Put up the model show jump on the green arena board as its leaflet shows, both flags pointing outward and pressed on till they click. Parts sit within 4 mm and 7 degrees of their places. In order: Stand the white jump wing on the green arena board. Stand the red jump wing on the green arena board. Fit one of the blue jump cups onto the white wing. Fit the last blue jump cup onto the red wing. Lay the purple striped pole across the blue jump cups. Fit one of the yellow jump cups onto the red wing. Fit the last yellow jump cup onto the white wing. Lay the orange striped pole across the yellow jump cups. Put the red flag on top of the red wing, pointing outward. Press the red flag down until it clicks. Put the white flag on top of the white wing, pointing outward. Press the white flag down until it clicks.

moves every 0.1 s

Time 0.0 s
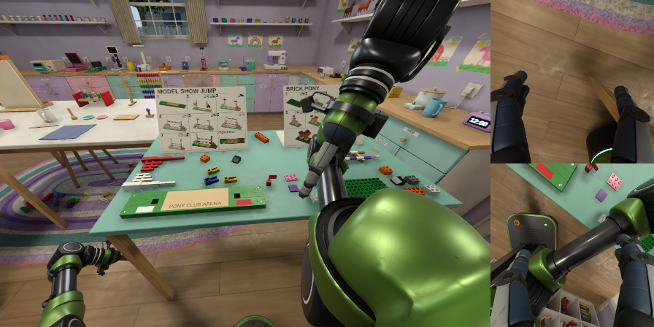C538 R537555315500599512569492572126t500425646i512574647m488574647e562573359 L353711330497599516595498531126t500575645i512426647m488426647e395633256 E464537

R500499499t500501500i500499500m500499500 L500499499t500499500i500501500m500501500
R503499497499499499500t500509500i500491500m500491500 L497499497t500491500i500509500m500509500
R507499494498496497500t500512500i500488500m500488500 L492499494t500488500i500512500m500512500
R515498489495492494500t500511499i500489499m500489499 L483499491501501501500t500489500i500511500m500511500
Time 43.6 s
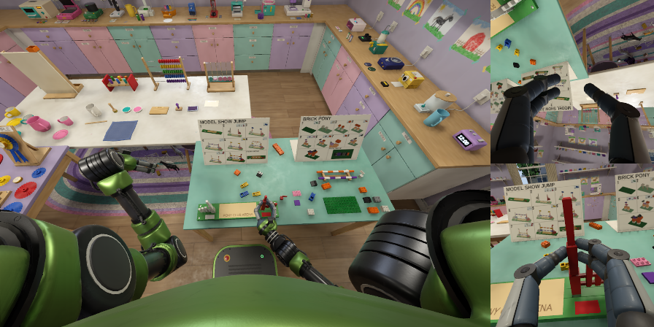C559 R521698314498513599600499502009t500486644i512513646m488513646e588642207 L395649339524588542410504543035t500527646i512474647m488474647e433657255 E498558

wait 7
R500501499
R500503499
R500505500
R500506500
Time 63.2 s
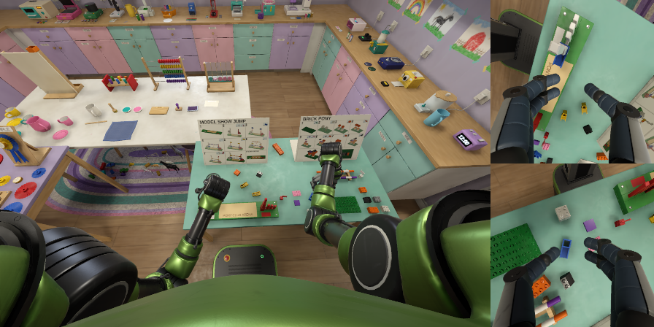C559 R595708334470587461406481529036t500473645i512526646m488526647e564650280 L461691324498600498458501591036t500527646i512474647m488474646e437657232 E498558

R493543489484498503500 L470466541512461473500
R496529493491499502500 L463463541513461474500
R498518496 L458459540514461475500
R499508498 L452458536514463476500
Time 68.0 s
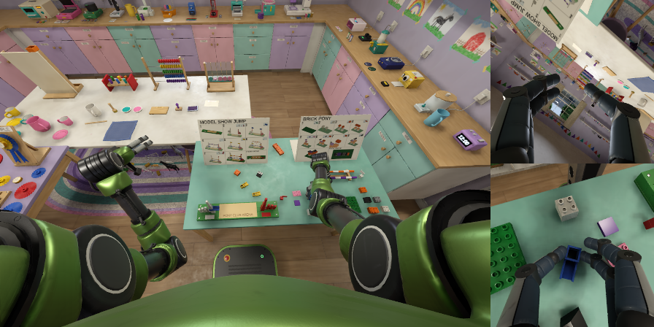C559 R595728331468579447406483531020t500484647i512526646m488517648e569643293 L392634355518544588417555489036t500527646i512474647m488474646e433657254 E498558

Rt500508496
hold
R500499499
R500496499
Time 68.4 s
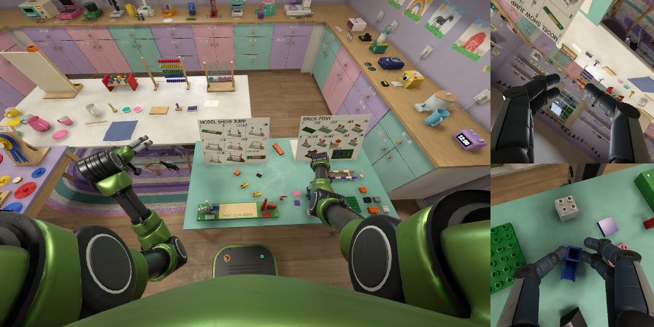C559 R595728331468579447406483531019t500485645i512526646m488517648e569643292 L392634355518544588417555489036t500527646i512474647m488474646e433657254 E498558

R500492499
R500485499
R500480499
R500481498
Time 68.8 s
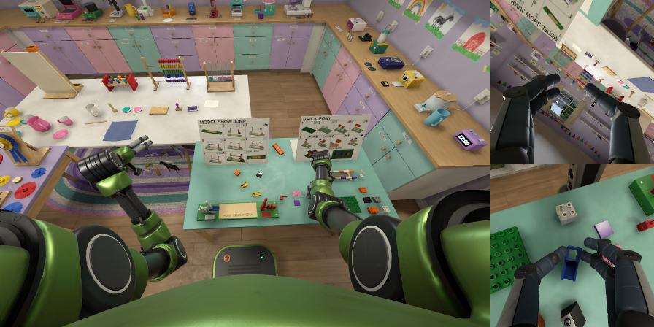C559 R595723331468579448406483531019t500485645i512526646m488518648e568645290 L392634355518544588417555489036t500527646i512474647m488474646e433657254 E498558

R500485498
R500491499
hold
hold
hold
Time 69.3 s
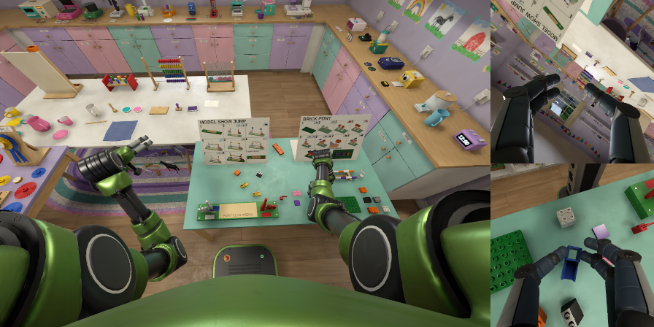C559 R595721331468579447406483531019t500485645i512526646m488518648e567646288 L392634355518544588417555489036t500527646i512474647m488474646e433657254 E498558

R498493498504499499500
R495485498509497498500
R492473496516495496500
R489464495521493494500
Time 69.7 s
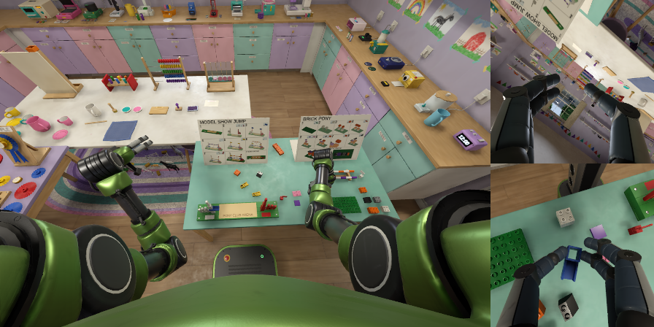C559 R594716330472584454405482526019t500485645i512526646m488518648e564650280 L392634355518544588417555489036t500527646i512474647m488474646e432657253 E498558

R485452493525490493500
R482443492528487493500
R479435492527485493500
R476431492525483493500
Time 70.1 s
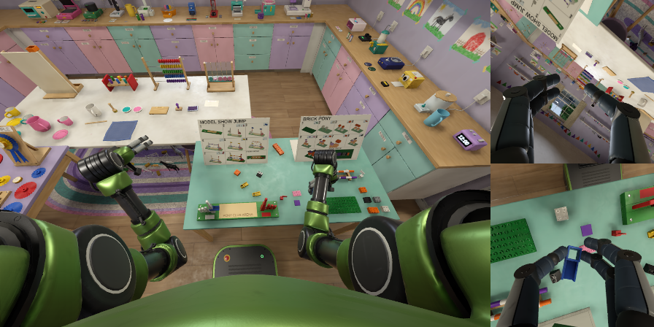C559 R589698329484597481401486507019t500485645i512526646m488518648e556657260 L392634355518544588417555489036t500527646i512474647m488474646e433657254 E498558

R473429492521481493500
R471430491518478494500
R466436491514473494500
R461445490509468493500
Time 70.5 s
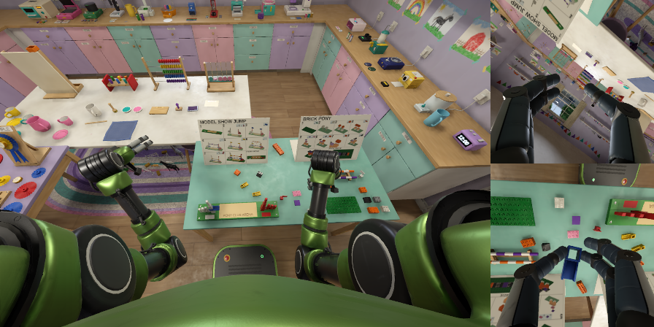C559 R579674327495600501402495479019t500485645i512526646m488518648e552658247 L392634355518544588417555489036t500527646i512474647m488474646e433657254 E498558

R453460490502462492500
R447474489495456491500
R443487489490452489500
R441496489487450487500
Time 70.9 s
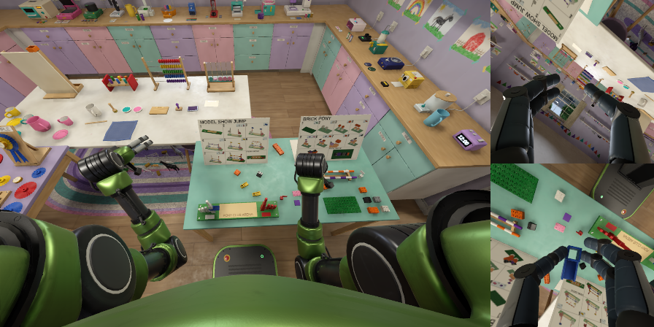C559 R561663324506600499424504435019t500485645i512526646m488518648e552658243 L393634355518544588417555489036t500527646i512474647m488474646e433657254 E498558

R442504489485450485500
R443510489484451484500
R446516489483453483500
R448520490483455482500
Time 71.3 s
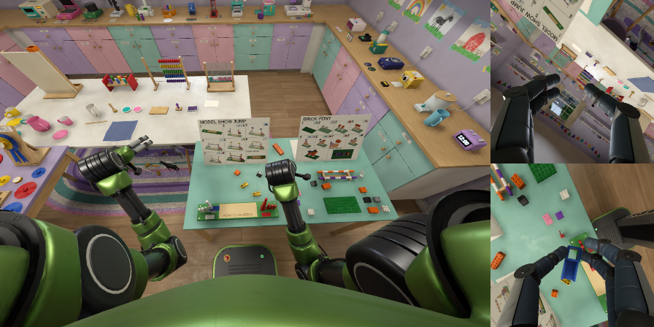C559 R542665320529595491474498403019t500485645i512526646m488518648e553658242 L393634355518544588417555489036t500527646i512474647m488474646e433657254 E498558

R451522490484458482500
R454522490486460483500
R462521491490467486500
R472520493493475490500
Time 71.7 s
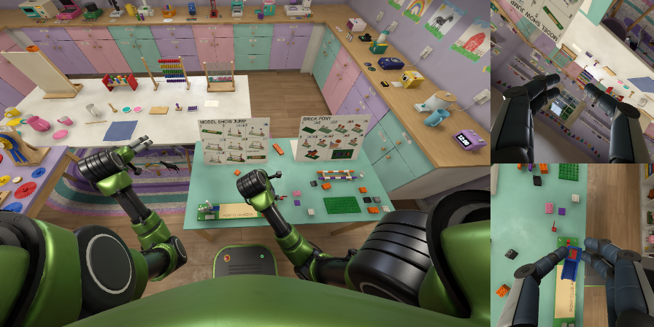C559 R526672317553585495520482404019t500485645i512526646m488518648e553658244 L393634355518544588417555489036t500527646i512474647m488474646e433657254 E498558

R483517495496485494500
R492514497
R498509499
hold
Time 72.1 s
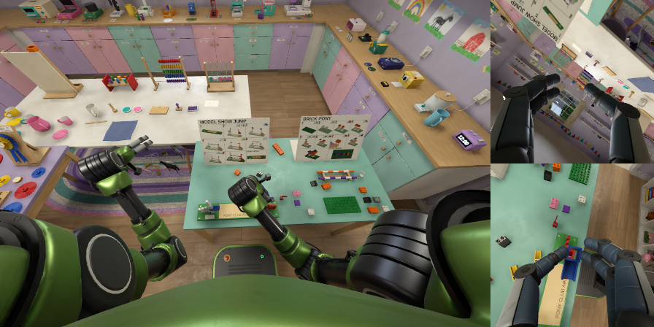C559 R522678316558581500531477408019t500485645i512526646m488518648e554658244 L393634355518544588417555489036t500527646i512474647m488474646e433657254 E498558

hold
hold
hold
L501499499
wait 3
R501502499
R502504499
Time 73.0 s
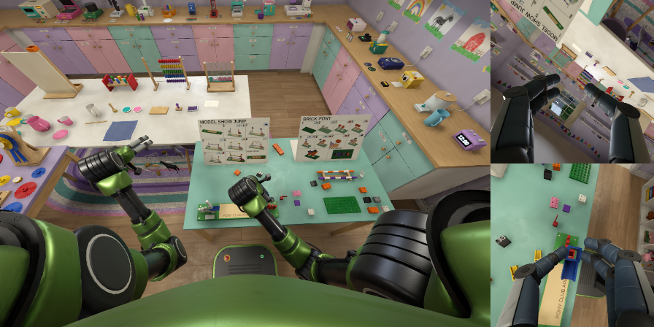C559 R522678316558582499531477408019t500485645i512526646m488518648e554658244 L393634355518544588418555489036t500527646i512474647m488474646e433657254 E498558

R502506499
R502508499
R501511499
R501515499
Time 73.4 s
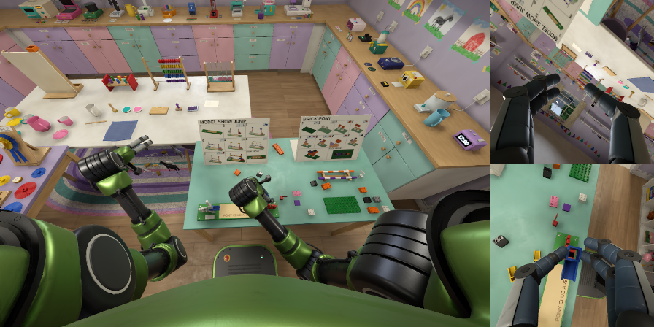C559 R522681316558582499531477408019t500485645i512526646m488518648e555658243 L393634355518544588418555489036t500527646i512474647m488474646e433657254 E498558

R500521499
R500526499
R500527499
R500524499
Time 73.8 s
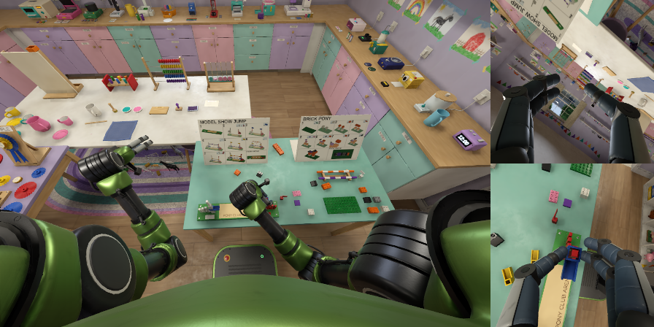C559 R522689316558581499531477408019t500485645i512526646m488518648e556658242 L393634355518544588418555489036t500527646i512474647m488474646e433657254 E498558

R500517499
R500510499
hold
hold
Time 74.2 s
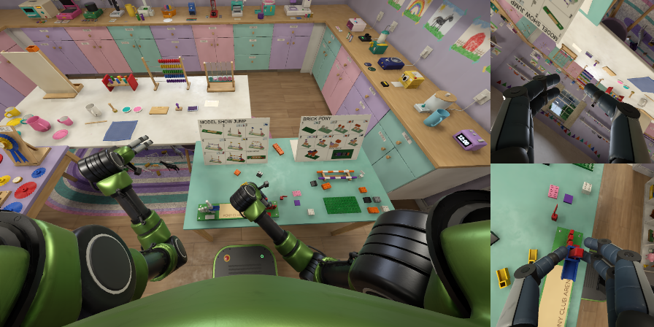C559 R522694316558582499531477408019t500485645i512526646m488518648e557658241 L393634355518544588417555489036t500527646i512474647m488474646e433657254 E498558

R501500499
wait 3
R500500499
R500501500
R500502500
R500503500
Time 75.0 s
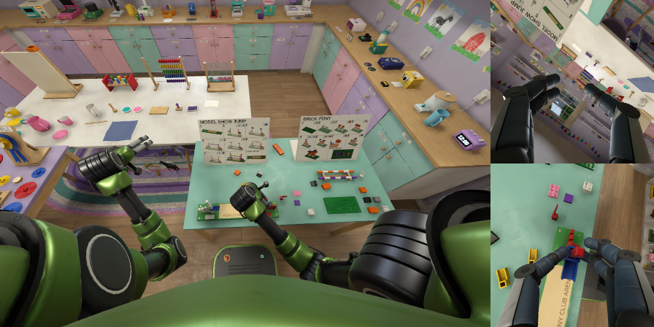C559 R522695316558582499531477408019t500485645i512526646m488518648e557658241 L393634355518544588418555489036t500527646i512474647m488474646e433657254 E498558

R500505499
R500508499
R501515499
R501521499
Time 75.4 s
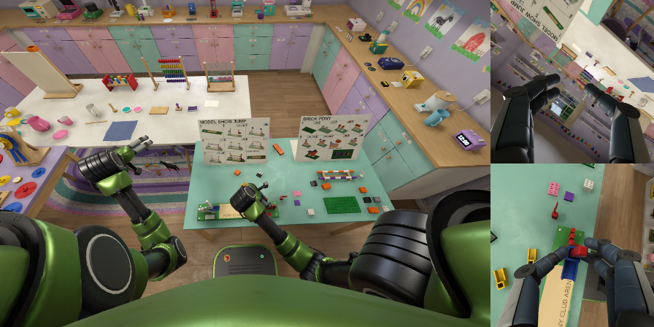C559 R522698317558582499531477408019t500485645i512526646m488518648e557658241 L393634355518544588418555489036t500527646i512474647m488474646e433657254 E498558

R500526499500501501500
R500527499
R500525499
R500521499
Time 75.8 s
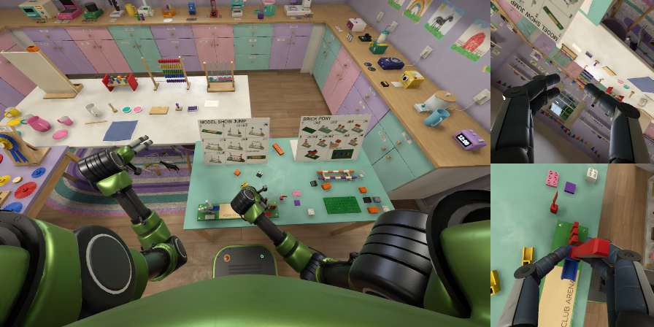C559 R522707316557582499531477408019t500485645i512526646m488518648e557658241 L393634355518544588417555489036t500527646i512474647m488474646e433657254 E498558

R500514499
R500509499
hold
hold
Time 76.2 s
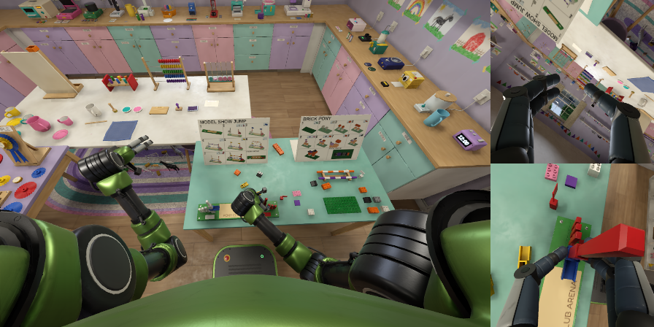C559 R522711316557582499531477408019t500485645i512526646m488518648e557658241 L393634355518544588417555489036t500527646i512474647m488474646e433657254 E498558

hold
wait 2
Rt500499500m500498499
Rt500501500m500499500
Rt500499500i500502500m500501500
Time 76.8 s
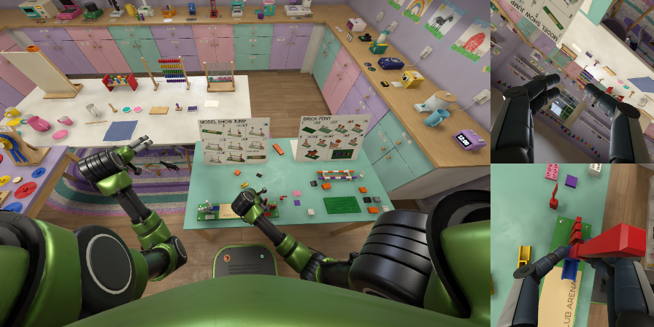C559 R522711316557582499531477408021t500484646i512526646m488518648e557658241 L393634355518544588418555489036t500527646i512474647m488474646e433657254 E498558

Rt500498500i500503500m500502500
Rt500496500i500505500m500504500
Rt500489500i500508500m500510499
Ri500505500m500508499
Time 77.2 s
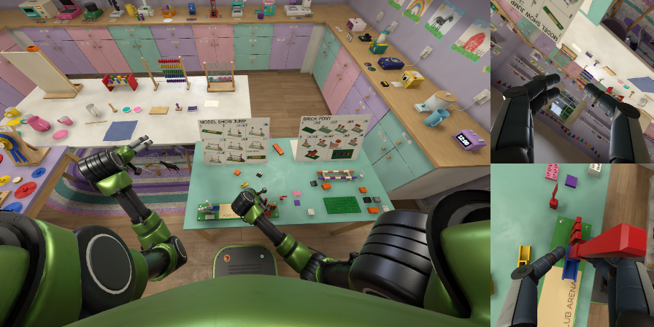C559 R522711316557582499531477408031t500479646i512531646m488523648e557658241 L393634355518544588418555489036t500527646i512474647m488474646e433657254 E498558

Ri500501500m500504499
Ri500496500
Ri500494500m500499499
R499498499
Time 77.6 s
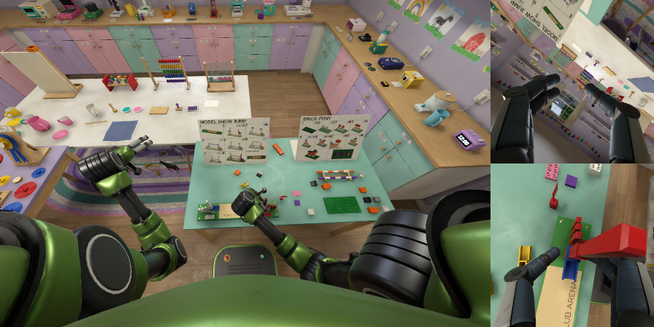C559 R522711316557582499531477408039t500472646i512530646m488527647e557658241 L393634355518544588417555489036t500527646i512474647m488474646e433657254 E498558

R497493499
R493485500i500498500
R487477500
R483468499501500501500
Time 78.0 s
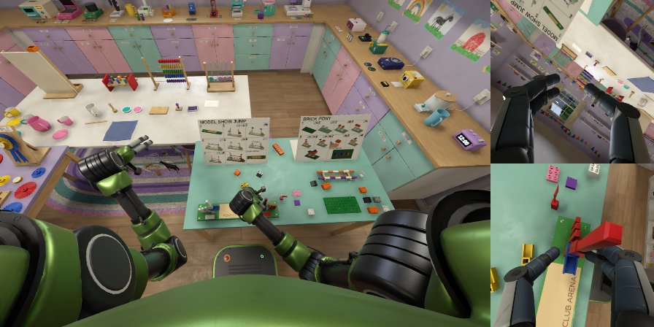C559 R519707317557582499531477408037t500472646i512527646m488526646e556658242 L393634355518544588417555489036t500527646i512474647m488474646e433657254 E498558

R480461499502500503500
R483452499505500506500
R487443499508500510500
R493435498512501514500
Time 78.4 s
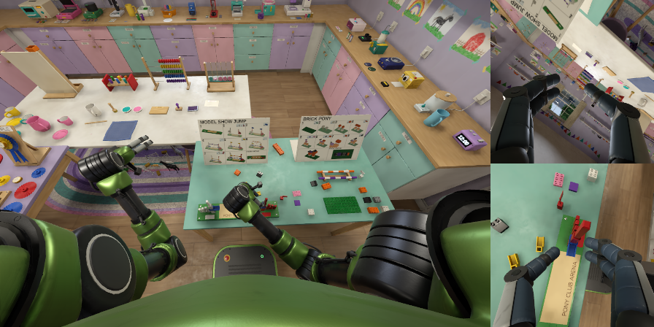C559 R513691317552586504532485407037t500472646i512526646m488526646e555658243 L393634355518544588418555489036t500527646i512474647m488474646e433657254 E498558

R499428497514501518500
R504426499516501518500
R509427502517502516500
R517434510518505510500
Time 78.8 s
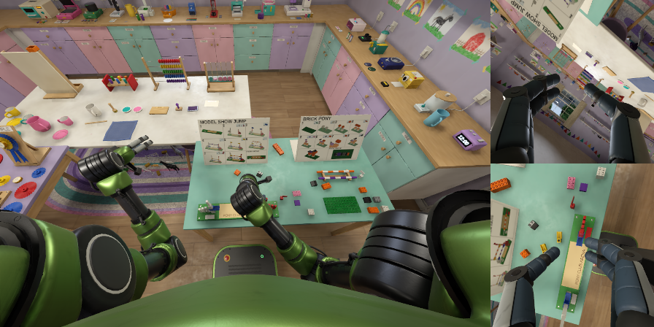C559 R512666317533592520532509406037t500472646i512526646m488526646e558658241 L393634355518544588417555489036t500527646i512474647m488474646e433657254 E498558

R527444519518509501500
R538457528516513491500
R546469535514517482500
R551479536511519475500
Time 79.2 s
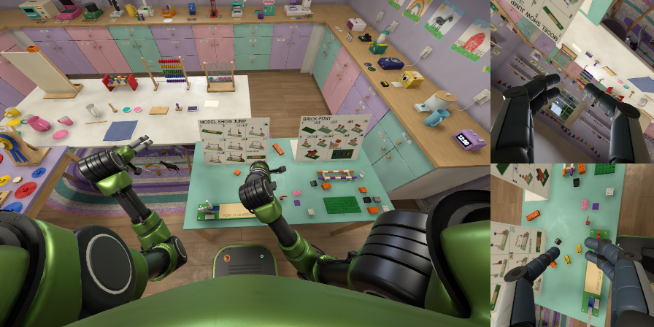C559 R524649326541585532520526406037t500472646i512526646m488526646e554658243 L393634355518544588418555489036t500527646i512474647m488474646e433657254 E498558

R553487535508520470500
R552494530504519466500
R549499525500518465500
R545501520497517464500
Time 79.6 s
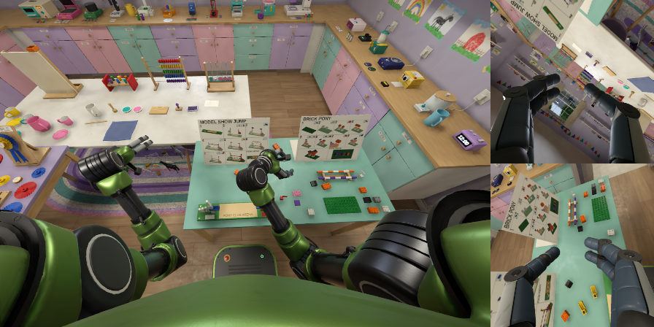C559 R543645337576561523508527404037t500472646i512526646m488526646e550658248 L393634355518544588417555489036t500527646i512474647m488474646e433657254 E498558

R541503516494516464500
R537503512492515463500
R534503509490514464500
R532498506489513464500
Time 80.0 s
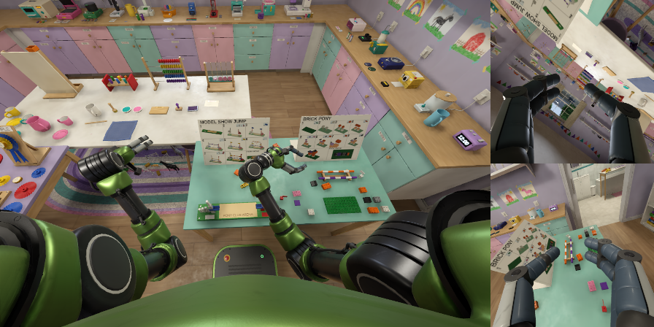C559 R557645342597523502498516401037t500472646i512526646m488526646e547658252 L393634355518544588418555489036t500527646i512474647m488474646e433657254 E498558

R529492503490513464500
R526482501491513464500
R522472499493513464500
R518462498494514465500
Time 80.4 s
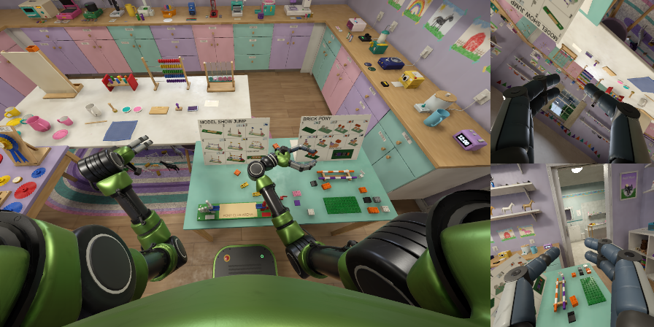C559 R566639342597479486487508401037t500472646i512526646m488526646e547657255 L393634355518544588417555489036t500527646i512474647m488474646e433657254 E498558

R513456497495515465500
R507453497496516465500
R501453498496516465500
R496457499495517465500
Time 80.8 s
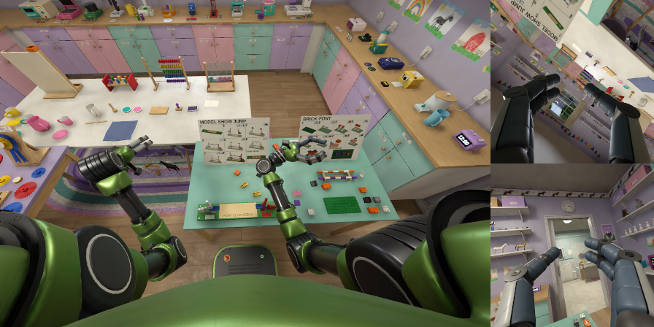C559 R569622341575441471472511405037t500472646i512526646m488526646e548657258 L393634355518544588417555489036t500527646i512474647m488474646e433657254 E498558

R491461501494517465500
R487466504493518465500
R484471507492519466500
R482478509492520466500
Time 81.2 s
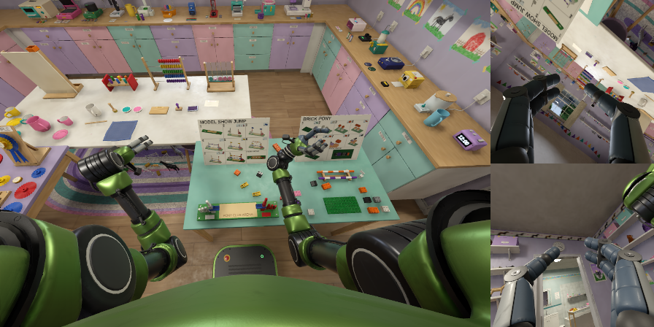C559 R564609343537414465458518411037t500472646i512526646m488526646e549657261 L393634355518544588417555489036t500527646i512474647m488474646e433657254 E498558

R480484512492520467500
R483490512493516473500
R490495507495510484500
hold
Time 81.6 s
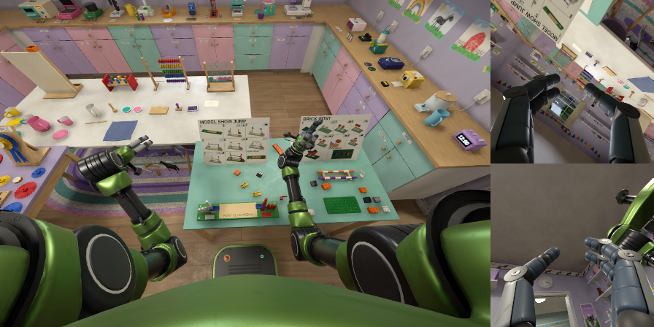C559 R557604347499405469448526419037t500472646i512526646m488526646e551656263 L393634355518544588417555489036t500527646i512474647m488474646e433657254 E498558

hold
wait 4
R501499499
R501499498
hold
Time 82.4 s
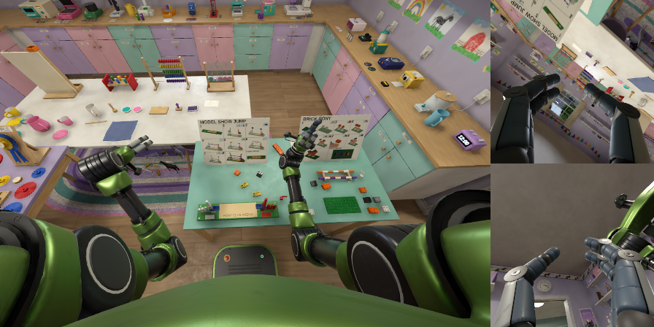C559 R557604347498405470447526419037t500472646i512526646m488526646e551656263 L393634355518544588417555489036t500527646i512474647m488474646e433657254 E498558

hold
hold
R494500507497507489500
R487502516494514478500
R484507524491520470500
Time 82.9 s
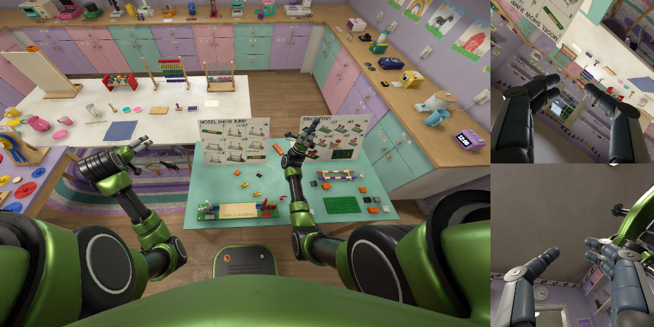C559 R554605349485405474445530422037t500472646i512526646m488526646e552656264 L393634355518544588418555489036t500527646i512474647m488474646e433657254 E498558

R485513527490521468500
R488520529490522468500
R491525531489522468500
R496531532489522468500
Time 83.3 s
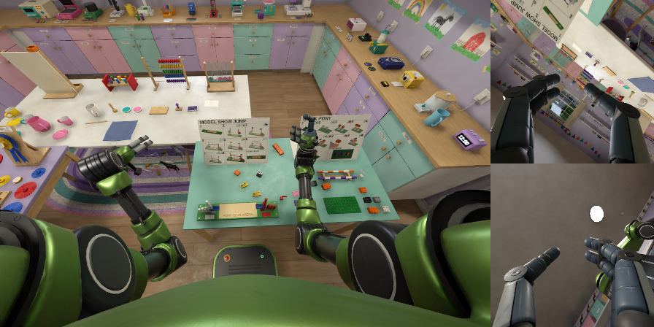C559 R548611360446416494440543433037t500472646i512526646m488526646e555655267 L393634355518544588417555489036t500527646i512474647m488474646e433657254 E498558

R501536533489522468500
R507541533489521468500
R512545532488521468500
R519549530488521468500
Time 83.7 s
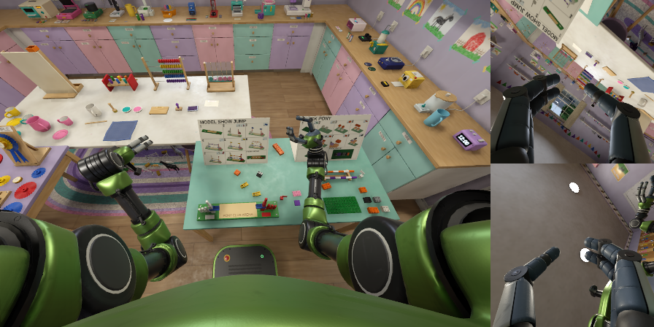C559 R549626373420444522443558441037t500472646i512526646m488526646e559655268 L393634355518544588417555489036t500527646i512474647m488474646e433657254 E498558

R525550529489521468500
R532547526490521467500
R538543523491521466500
R544539518492520466500
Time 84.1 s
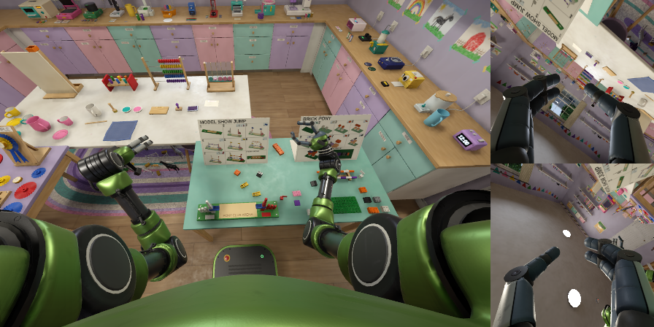C559 R559644384414482549455571447037t500472646i512526646m488526646e563654269 L393634355518544588417555489036t500527646i512474647m488474646e433657254 E498558

R549537513493520466500
R553537507493519467500
R556538503492518467500
R557540497490517470500
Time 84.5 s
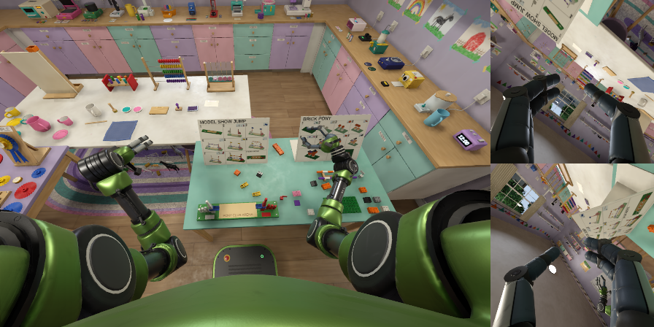C559 R578658388429520567474581448037t500472646i512526646m488526646e566654269 L392634355518544588417555489036t500527646i512474647m488474646e433657254 E498558

R557543493489516472500
R556545488488515475500
R555546486488514476500
R554547482487512478500
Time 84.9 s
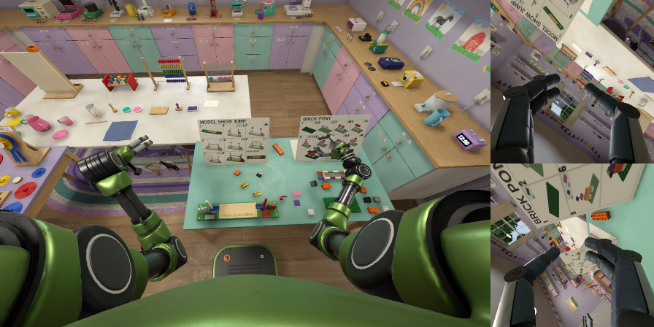C559 R598675385453549573489580440037t500472646i512526646m488526646e569654267 L392634355518544588417555489036t500527646i512474647m488474646e433657254 E498558

R554547480486511480500
R553547477485510482500
R551547475485509483500
R550548473484508485500
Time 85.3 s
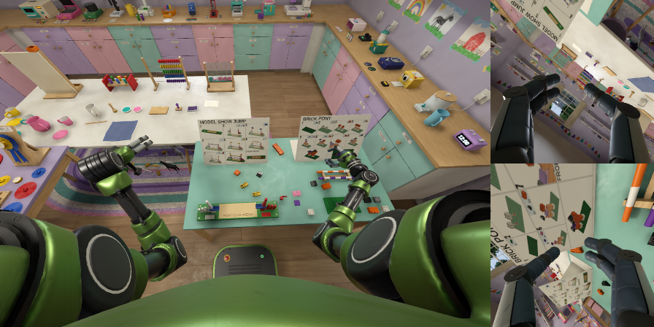C559 R618692377475569568498569428037t500472646i512526646m488526646e571654266 L392634355518544588417555489036t500527646i512474647m488474646e432657254 E498558

R549548471484508486500
R546547471484507487500
R541545472484505489500
R533540478487504491500
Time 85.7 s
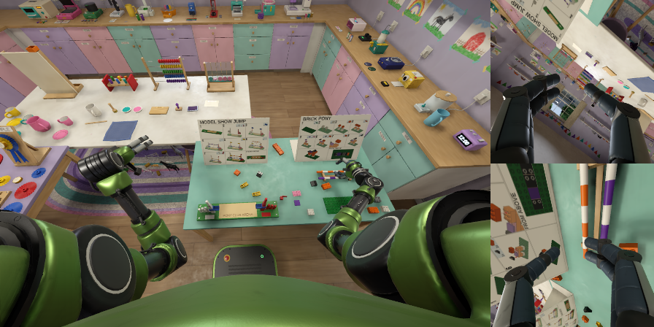C559 R635710367492584554502554416037t500472646i512526646m488526646e576652267 L392634355518544588417555489036t500527646i512474647m488474646e432657254 E498558

R523534484491503494500
R513525491495502496500
R505516495
R501507498
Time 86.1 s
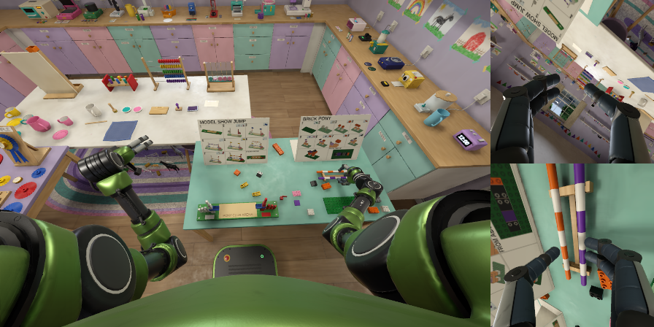C559 R641720363498588547502547412037t500472646i512526646m488526646e580650269 L392634355518544588417555489036t500527646i512474647m488474646e432657254 E498558

R499502499
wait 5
R499499500
hold
hold
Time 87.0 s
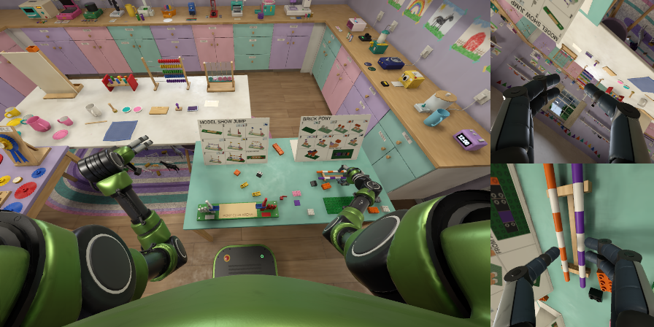C559 R641721363499588547502547412037t500472646i512526646m488526646e580650269 L392634355518544588417555489036t500527646i512474647m488474646e432657254 E498558

R499499499
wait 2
R500504499t500505500i500496500m500495500
R501510498
R502516498i500496500
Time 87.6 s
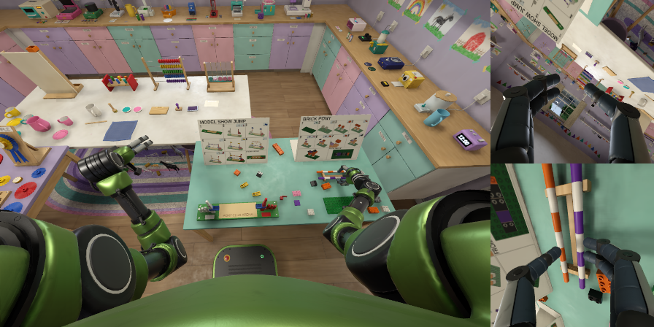C559 R641723363499588547502547412030t500476646i512524646m488523646e580650270 L392634355518544588417555489036t500527646i512474647m488474646e432657254 E498558

R502517498t500503499i500498500
R501515499t500507498i500495499m500495499
R500510499t500502500i500499500m500499500
Rt500499501
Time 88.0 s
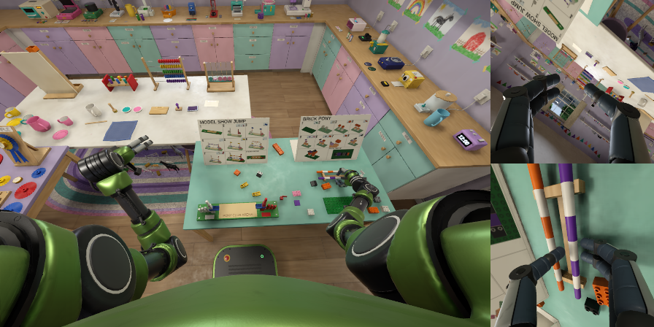C559 R641728363499588547502547412021t500481644i512520646m488520646e583648272 L392634355518544588417555489036t500527646i512474647m488474646e432657254 E498558

Rt500497501
R500499499
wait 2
Rt500504500i500497500m500497500
Rt500505500i500496500m500496500
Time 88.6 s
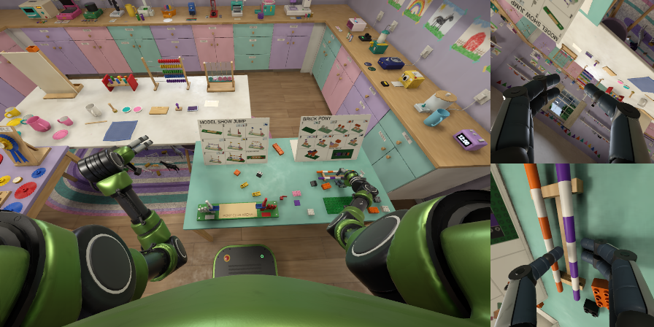C559 R642729363499588547502547412024t500479646i512520646m488520646e583648272 L392634355518544588417555489036t500527646i512474647m488474646e432657254 E498558

Rt500505500m500496500
Rt500505500i500496500m500496500
Rt500505500i500496500m500496500
Rt500505500i500496500m500496500
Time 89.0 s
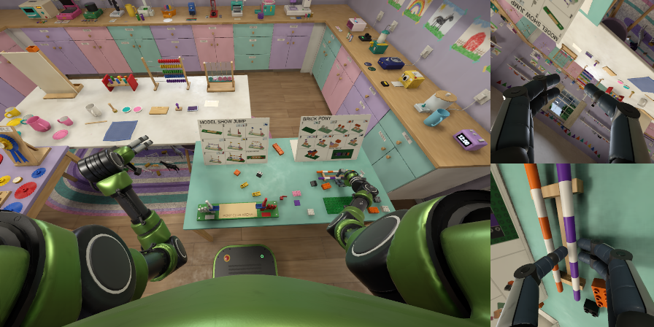C559 R642729363499588547502547412013t500485646i512516646m488515646e583648272 L392634355518544588417555489036t500527646i512474647m488474646e432657254 E498558

Rt500503500i500496500m500496500
Rt500502499i500500501m500499500
Rt500506497i500497498m500496498
Rt500511495i500493497m500493497
